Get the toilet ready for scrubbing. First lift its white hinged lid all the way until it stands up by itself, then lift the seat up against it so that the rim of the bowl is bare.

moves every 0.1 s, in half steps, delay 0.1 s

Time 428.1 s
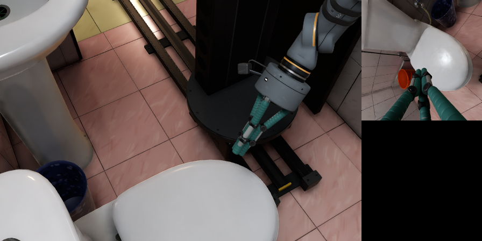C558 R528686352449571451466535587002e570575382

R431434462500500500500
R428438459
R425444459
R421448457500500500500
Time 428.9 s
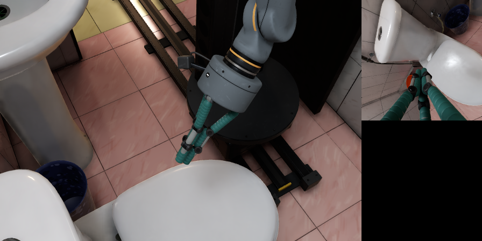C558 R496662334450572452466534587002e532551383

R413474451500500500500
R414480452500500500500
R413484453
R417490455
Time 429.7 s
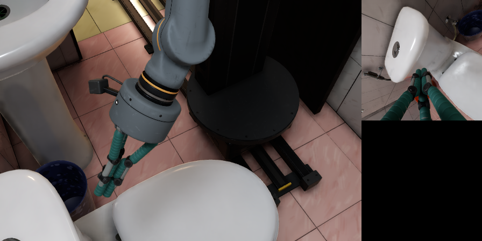C558 R461655316451573453466534588002e508551382

R484500490
R490502495
hold
R500500500
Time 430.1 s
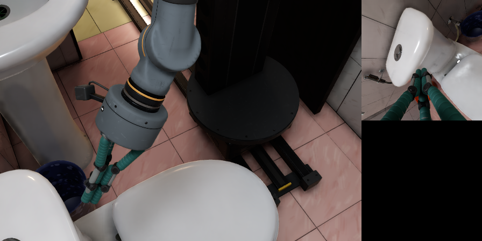C558 R457655314451573452466534588002e506553381

hold
hold
R511504507
R524508513
R538512523
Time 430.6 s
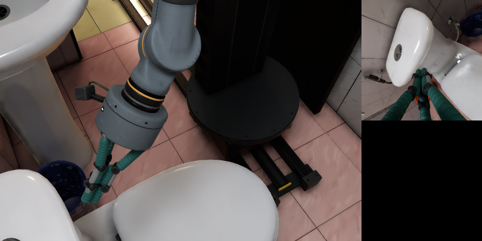C558 R458655315451573452466534588002e506553381

R549516529
R562524539
R573530546500502500500
R581538549
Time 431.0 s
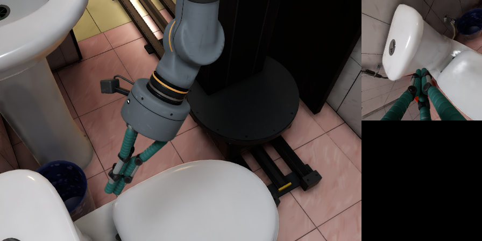C558 R468658321451573452466534587002e512553383

R587544552500500500500
R587548552
R585550551500500500500
R585552551500502503500e580544489
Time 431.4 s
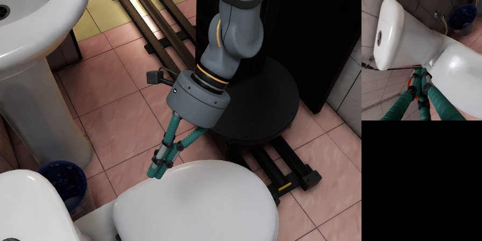C558 R486667331450572451466535587002e524557382

R586554548
R584556549
R583558548500500500500
R580560548
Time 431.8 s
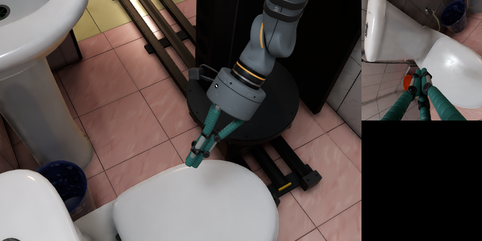C558 R505679342449571451466535587002e543567379

R580562548500500500500
R580564545
R579566543500500500500
R576568543
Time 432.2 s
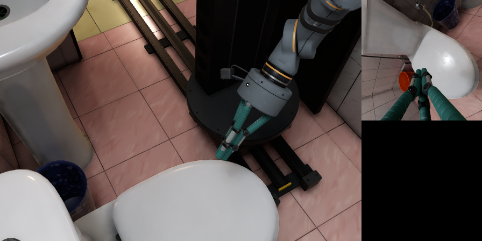C558 R522692352449570451466536587002e565582381

R576572543501500502500
R573576540
R569578538500500500500
R565582536
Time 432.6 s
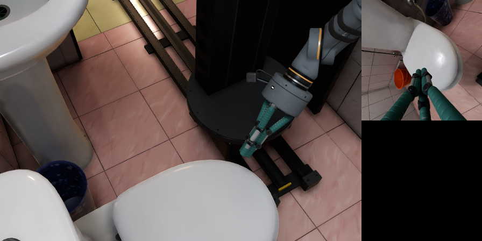C558 R538707361447569450465536587002e588599389

R563586533e550578555
R557592527
R549594524502500499500
R534588516
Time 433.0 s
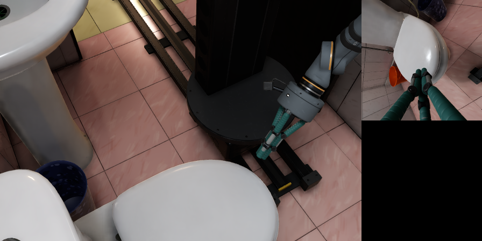C558 R552726368447568449465537586002e600618401

R522576507502500499500
R510560499
R505546496
R499534496
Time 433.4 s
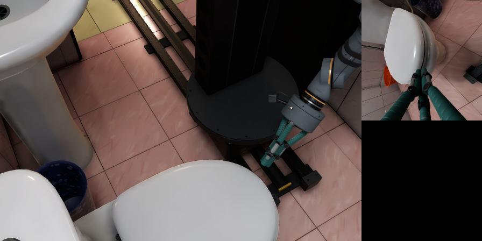C558 R557742370446568450465537586002e602634406

R497524497
R497512497
hold
hold
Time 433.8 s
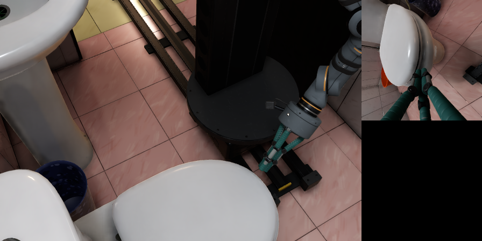C558 R556748369447568450465536586002e599639405

hold
R494502492
R487506488
R484508487
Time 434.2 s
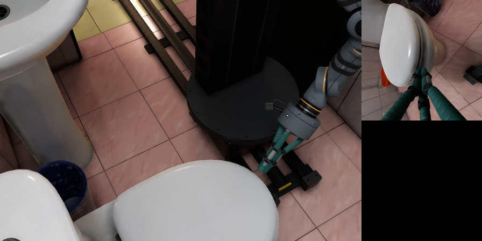C558 R555748368447568450465536586002e598639405

R485506489
R488504489
R491504489
R489502491
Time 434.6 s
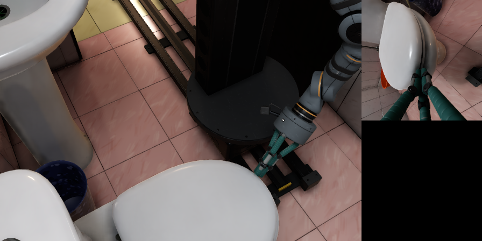C558 R553749366447569450465536586002e594640402

R486500486
R484494485
R483490483
R481490484
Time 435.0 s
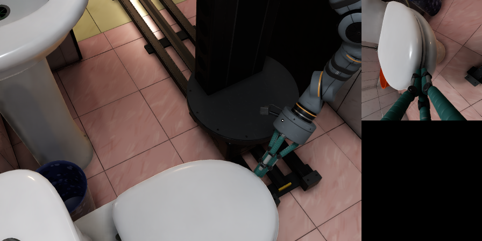C558 R553749366448570451466536587002e593639401

hold
hold
hold
R483492483
R481482484
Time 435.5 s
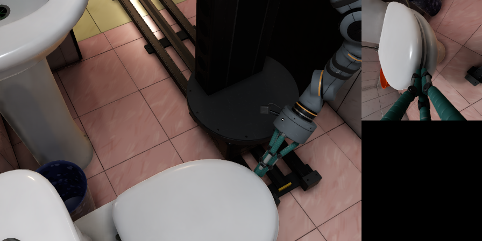C558 R552748366448570451466536587002e594638401

R480470483
R480458483
R476440481
R475428480497500503500
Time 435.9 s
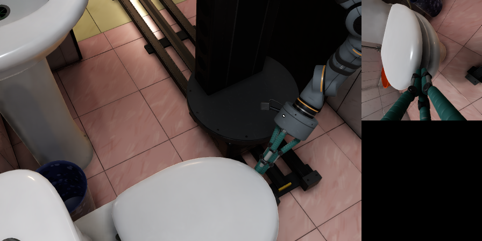C558 R552742365448570451466536587002e595632399

R469414476
R464406473
R457404471
R454404468497502503500
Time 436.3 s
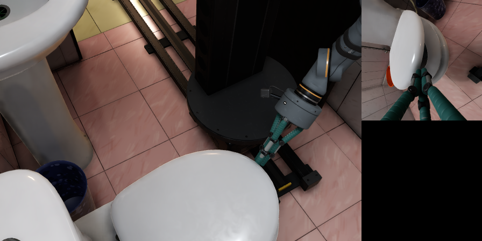C558 R549724364449571451465536587002e595614395

R450408466
R446412464e438414464
R442416463500500503500
R438418461
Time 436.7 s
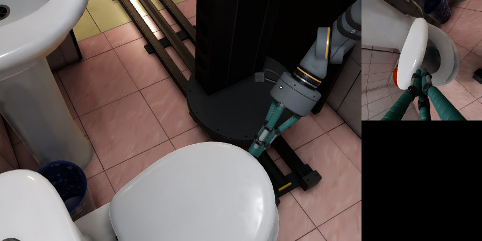C558 R541703359449570451466536587002e586593389

R435422458500500500500
R431426456
R429430453
R424436451
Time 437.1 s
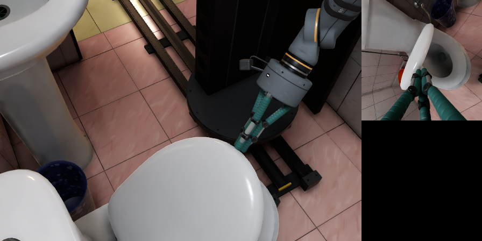C558 R529685353449571451465536587002e571575384

R423442450502500499500
R420446450
R418450447502500499500
R416456445
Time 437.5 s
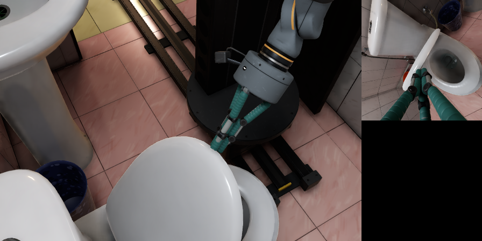C558 R514671345449571451466536587002e551560382

R414462445502500499500
R412468443
R411474442503498497500
R412480443
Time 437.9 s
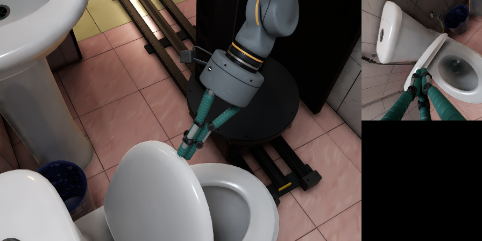C558 R496660336449571452467536587002e533550384

R412488443
R414494442
R415500444504496499500
R419506445
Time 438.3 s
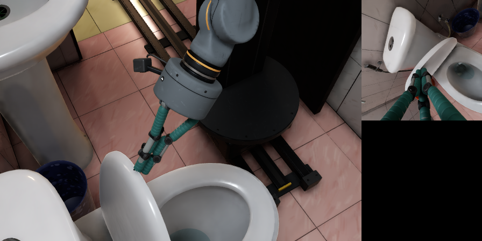C558 R477654326449572452467535588002e518547385

R434512454
R453514464
R465510475
R471500485
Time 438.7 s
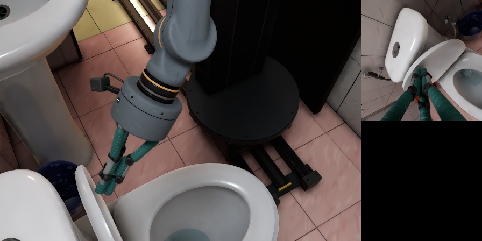C558 R462654317451573453466534588002e509551382

R485498492
R492500494
hold
hold
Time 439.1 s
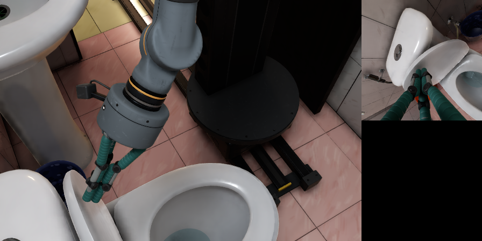C558 R457654314451573453466534588002e506553381

R498500501
hold
hold
hold
R498490501
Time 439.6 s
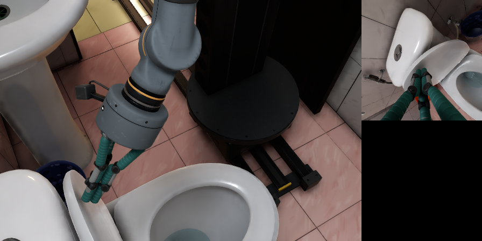C558 R457655314451573452466534588002e506553382

R500480506
R512482514
R527490519
R543504526
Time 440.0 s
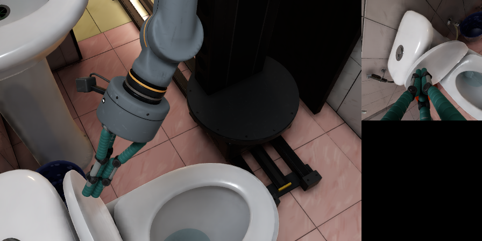C558 R459651316451573452466534588002e507550383

R555518534
R569530541
R579542546
R583552548
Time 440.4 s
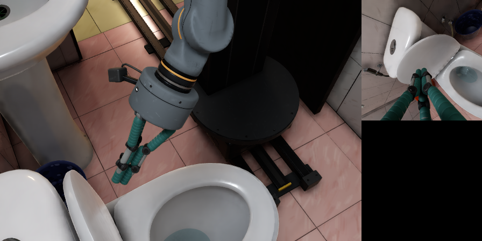C558 R472656324451572452466535587002e513549385

R583556548
R583558548
R581560546
R580564545
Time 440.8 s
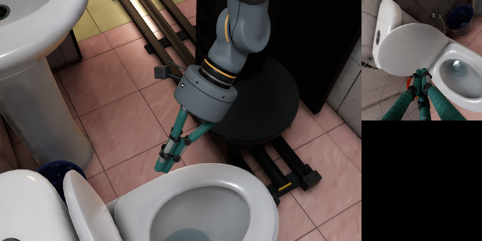C558 R490668334451572452466535587002e525555383

R580564545
R580564545
R577566544500502500500
R576568543
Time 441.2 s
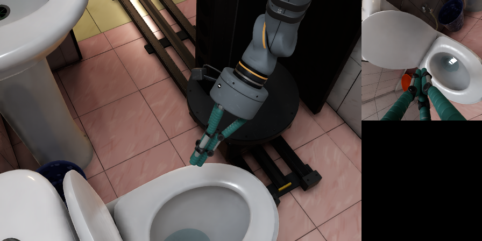C558 R507681344451572452466535587002e542567379

R576568543
R578570542
R578570542
R575574541
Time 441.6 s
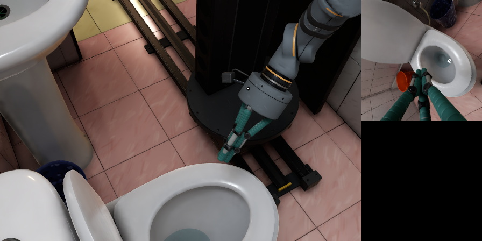C558 R523696352450572452467535587002e563583379

R572576541
R571578540
R569578538
R567582535502500499500
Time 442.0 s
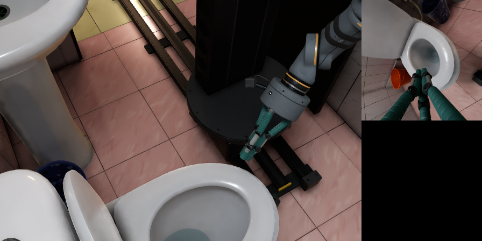C558 R539713361450572452467535587002e584600387

R564586532
R557592527502500499500
R549594524
R537586516
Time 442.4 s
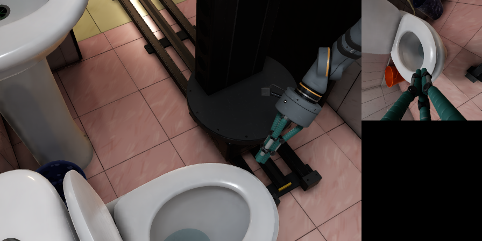C558 R552732367449571452466535587002e598619398

R525574508
R511560501
R503546497
R500532497
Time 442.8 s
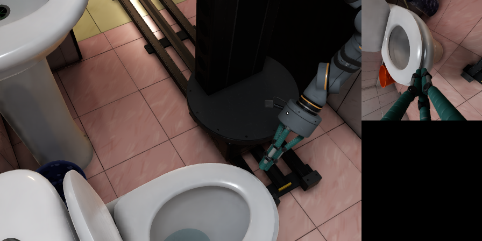C558 R556747369449572452467535588002e600634403

R499524496
R497512497500500500500
hold
R500500500
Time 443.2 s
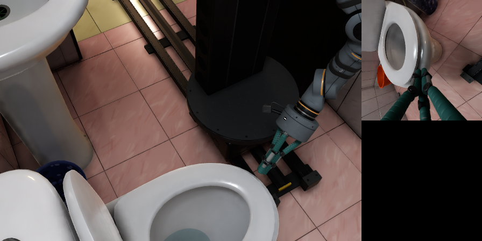C558 R556751368450572452467535588002e597639402

hold
R499502498
R494508492
R487512485
R486512483
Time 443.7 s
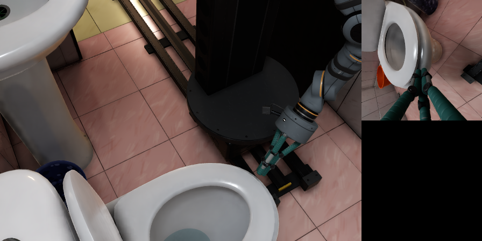C558 R555752367449572452467535588002e596640402

R487508488
R489504491
R489502491
R489502491
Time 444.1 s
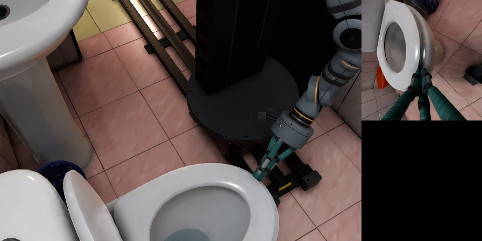C558 R552753365450572452467535588002e591641399

R487500488
R484494485
R484488485
R484488485
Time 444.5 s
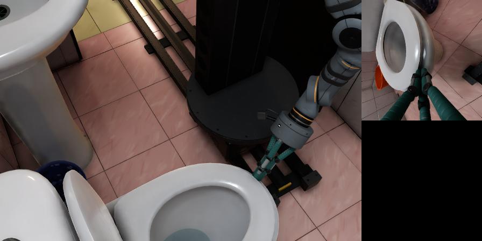C558 R552753365451573453467534588002e590640398

hold
hold
hold
R484490485
R484482485
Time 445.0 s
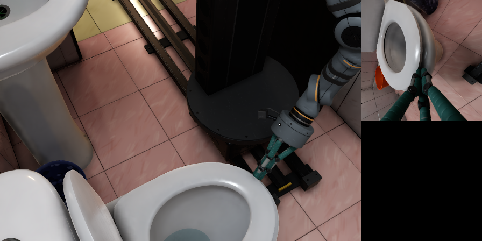C558 R552752365450573453467534588002e591639398

R483470483
R481456484
R479440481
R476428481
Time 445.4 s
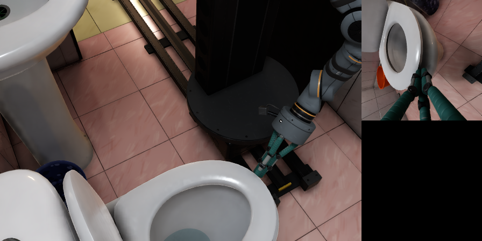C558 R552746365451574453467534588002e593633396

R471414478
R466406476
R461404473
R457406471
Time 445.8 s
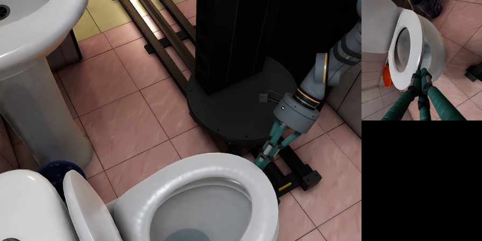C558 R549728363451574453467534588002e593615392

R453408469
R449412468
R445414463
R442418463498500501500
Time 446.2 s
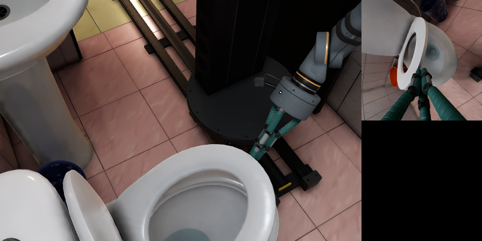C558 R542707359451573453467535588002e587596387

R438422461
R434426459
R431428456
R427432454
